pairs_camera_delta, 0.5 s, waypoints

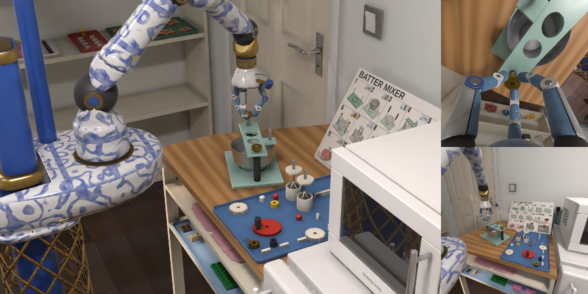R 83 -102 1966, 5 89 45, -98 14 -17, 23, tips 0 -20 146, 13 8 146, -20 12 147. Base. Camera 1753, -4 -89 -45

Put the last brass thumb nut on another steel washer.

position x=+1 y=+6 z=+2 grip=-15 thumb thumb_x=-1 thumb_y=+8 thumb_z=-3 index index_x=-9 index_y=-4 index_z=-4 middle middle_x=+13 middle_y=-9 middle_z=-6 | base forward=+0 left=+0 turn_left=+0.0
